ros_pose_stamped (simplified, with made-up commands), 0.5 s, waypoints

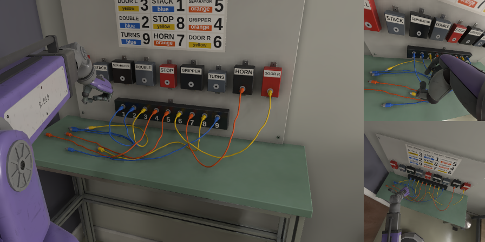R 611 399 997, 1 38 -93, 98 -21 -7, 7, tips 17 30 104, 18 66 105, 6 36 87, -9 31 78, -18 32 70. Base. Camera -27 -363 1367, 76 49 -42, 54 -84 -1
pose: {position: {x: 0.6111, y: 0.3989, z: 0.9970}, orientation: {x: -0.766, y: -0.613, z: -0.124, w: 0.147}}
gripper: {position: 0.0065}
thumb: {thumb_x: 0.0175, thumb_y: 0.0297, thumb_z: 0.1042}
index: {index_x: 0.0181, index_y: 0.0663, index_z: 0.1052}
middle: {middle_x: 0.0061, middle_y: 0.0361, middle_z: 0.0869}
ring: {ring_x: -0.0088, ring_y: 0.0313, ring_z: 0.0783}
little: {little_x: -0.0183, little_y: 0.0323, little_z: 0.0701}
base: {forward: 0.0000, left: 0.0000, turn_left: 0.000}

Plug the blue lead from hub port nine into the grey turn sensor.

pose: {position: {x: 0.5629, y: 0.4748, z: 0.9070}, orientation: {x: -0.666, y: -0.720, z: -0.104, w: 0.162}}
gripper: {position: 0.0071}
thumb: {thumb_x: 0.0175, thumb_y: 0.0292, thumb_z: 0.1044}
index: {index_x: 0.0176, index_y: 0.0668, index_z: 0.1047}
middle: {middle_x: 0.0061, middle_y: 0.0362, middle_z: 0.0870}
ring: {ring_x: -0.0090, ring_y: 0.0313, ring_z: 0.0768}
little: {little_x: -0.0177, little_y: 0.0329, little_z: 0.0709}
base: {forward: -0.0001, left: -0.0004, turn_left: 0.000}
